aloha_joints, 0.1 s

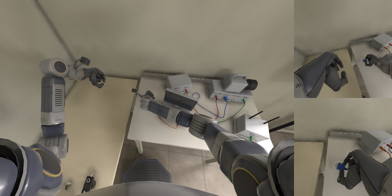R joints 0 41 -74 50 -6 -52 119, 592 28 46, 25 36 -90, 83 -56 0, 8, tips 18 30 107, 18 62 109, 6 45 62, -10 43 56, -22 42 51. L joints 50 40 -40 96 50 -92 19, 515 235 301, -13 -44 -89, -99 0 14, 4, tips 17 -33 106, 18 -61 108, 7 -43 74, -10 -40 66, -21 -39 59. Torso joints 779. Base. Head 0 56. Camera 106 2 778, 56 0 -83, 0 -100 0
[0.865, 0.702, -0.703, 1.683, 0.872, -1.610, 0.336, 0.04, 0.017, -0.033, 0.106, 0.018, -0.061, 0.108, 0.007, -0.043, 0.074, -0.010, -0.040, 0.066, -0.021, -0.039, 0.059, 0.004, 0.707, -1.295, 0.879, -0.097, -0.904, 2.084, 0.08, 0.018, 0.030, 0.107, 0.018, 0.062, 0.109, 0.006, 0.045, 0.062, -0.010, 0.043, 0.056, -0.022, 0.042, 0.051, 0.779, 0.000, 0.000, 0.000, 0.002, 0.978]

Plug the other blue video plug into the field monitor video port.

[0.865, 0.701, -0.703, 1.682, 0.871, -1.609, 0.336, 0.05, 0.018, -0.033, 0.106, 0.018, -0.061, 0.107, 0.007, -0.043, 0.074, -0.010, -0.040, 0.066, -0.021, -0.040, 0.059, 0.038, 0.652, -1.306, 1.072, -0.121, -1.173, 2.124, 0.00, 0.019, 0.043, 0.100, 0.021, 0.047, 0.100, 0.006, 0.044, 0.063, -0.011, 0.043, 0.056, -0.021, 0.041, 0.051, 0.779, 0.000, 0.000, 0.000, 0.001, 0.977]
